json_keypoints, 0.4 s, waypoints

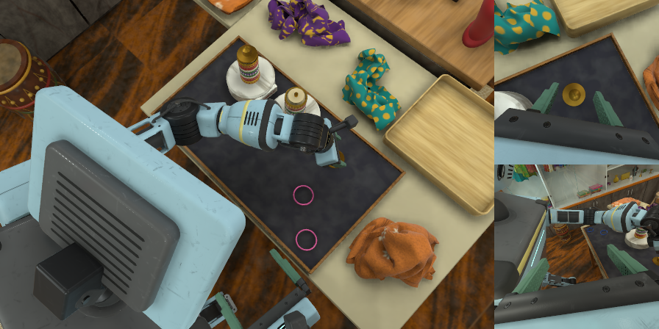R 304 -128 356, -3 92 -40, 100 2 -3, 110. L 675 3 74, 42 -24 -88, -50 -86 -1, 66. Base. Camera 353 -151 1004, 11 29 -95, 80 -59 -9
{"right": {"points": [308.1, -237.7, 403.6, 239.3, -129.0, 358.1, 369.2, -126.4, 353.6]}, "left": {"points": [624.6, 31.6, 179.2, 653.6, -34.0, 73.8, 696.8, 40.4, 74.5]}, "base": [0.0, 0.0, 0.000]}

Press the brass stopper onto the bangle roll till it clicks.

{"right": {"points": [308.1, -237.6, 403.5, 239.3, -128.8, 358.1, 369.2, -126.2, 353.6]}, "left": {"points": [624.0, 32.0, 172.7, 653.0, -33.7, 67.3, 696.1, 40.7, 67.9]}, "base": [-0.3, -0.2, 0.000]}
